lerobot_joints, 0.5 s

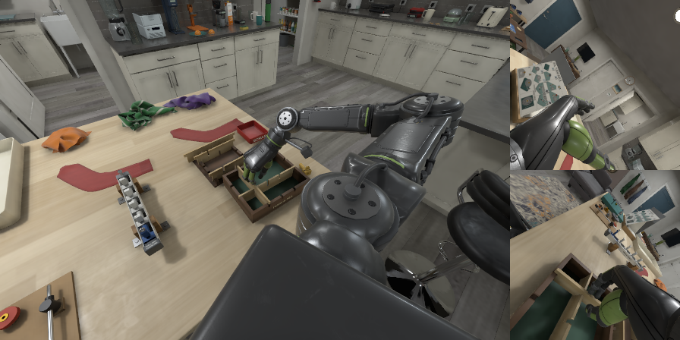R joints 85 108 -103 112 121 -53 -83, 293 -437 91, 14 -6 -99, 39 92 0, 17, tips 15 31 124, 23 63 126, 6 63 126, -10 40 66, -21 39 60. L joints 62 26 -22 132 14 -91 127, 505 139 530, 73 -67 8, -68 -74 2, 96, tips 15 12 123, 21 -106 124, 4 -106 125, -13 -107 122, -28 -104 102. Torso joints 461. Base. Head -57 46. Camera 64 -69 585, 37 -58 -72, -84 -54 0
{"right_j1.pos": 85.2, "right_j2.pos": 108.3, "right_j3.pos": -103.4, "right_j4.pos": 111.9, "right_j5.pos": 121.2, "right_j6.pos": -53.1, "right_j7.pos": -83.2, "right_grip.pos": 17, "right_thumb_x.pos": 14.8, "right_thumb_y.pos": 31.3, "right_thumb_z.pos": 124.3, "right_index_x.pos": 23.4, "right_index_y.pos": 62.9, "right_index_z.pos": 125.7, "right_middle_x.pos": 6.3, "right_middle_y.pos": 62.8, "right_middle_z.pos": 125.7, "right_ring_x.pos": -9.7, "right_ring_y.pos": 40.4, "right_ring_z.pos": 65.6, "right_little_x.pos": -21.4, "right_little_y.pos": 38.8, "right_little_z.pos": 59.6, "left_j1.pos": 62.1, "left_j2.pos": 26.1, "left_j3.pos": -22.1, "left_j4.pos": 132.4, "left_j5.pos": 13.6, "left_j6.pos": -90.6, "left_j7.pos": 127.5, "left_grip.pos": 100, "left_thumb_x.pos": 15.0, "left_thumb_y.pos": 12.0, "left_thumb_z.pos": 123.1, "left_index_x.pos": 21.1, "left_index_y.pos": -105.6, "left_index_z.pos": 124.2, "left_middle_x.pos": 4.0, "left_middle_y.pos": -106.2, "left_middle_z.pos": 125.3, "left_ring_x.pos": -12.6, "left_ring_y.pos": -106.9, "left_ring_z.pos": 121.5, "left_little_x.pos": -28.1, "left_little_y.pos": -104.4, "left_little_z.pos": 102.2, "t1.pos": 460.7, "forward.pos": 0.0, "left.pos": 0.0, "turn_left.pos": 0.0, "pan.pos": -57.3, "tilt.pos": 46.3}

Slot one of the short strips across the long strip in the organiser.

{"right_j1.pos": 84.6, "right_j2.pos": 108.1, "right_j3.pos": -105.2, "right_j4.pos": 111.7, "right_j5.pos": 121.5, "right_j6.pos": -51.4, "right_j7.pos": -84.8, "right_grip.pos": 18, "right_thumb_x.pos": 15.0, "right_thumb_y.pos": 31.8, "right_thumb_z.pos": 124.4, "right_index_x.pos": 23.3, "right_index_y.pos": 62.7, "right_index_z.pos": 125.6, "right_middle_x.pos": 6.3, "right_middle_y.pos": 62.7, "right_middle_z.pos": 125.7, "right_ring_x.pos": -9.7, "right_ring_y.pos": 40.5, "right_ring_z.pos": 65.5, "right_little_x.pos": -20.9, "right_little_y.pos": 38.8, "right_little_z.pos": 59.3, "left_j1.pos": 62.1, "left_j2.pos": 26.0, "left_j3.pos": -22.2, "left_j4.pos": 132.4, "left_j5.pos": 13.5, "left_j6.pos": -90.7, "left_j7.pos": 127.5, "left_grip.pos": 100, "left_thumb_x.pos": 15.0, "left_thumb_y.pos": 12.0, "left_thumb_z.pos": 123.1, "left_index_x.pos": 21.1, "left_index_y.pos": -105.6, "left_index_z.pos": 124.2, "left_middle_x.pos": 4.0, "left_middle_y.pos": -106.2, "left_middle_z.pos": 125.3, "left_ring_x.pos": -12.6, "left_ring_y.pos": -106.9, "left_ring_z.pos": 121.5, "left_little_x.pos": -28.2, "left_little_y.pos": -104.4, "left_little_z.pos": 102.2, "t1.pos": 460.6, "forward.pos": 0.0, "left.pos": 0.1, "turn_left.pos": 0.0, "pan.pos": -57.3, "tilt.pos": 46.3}
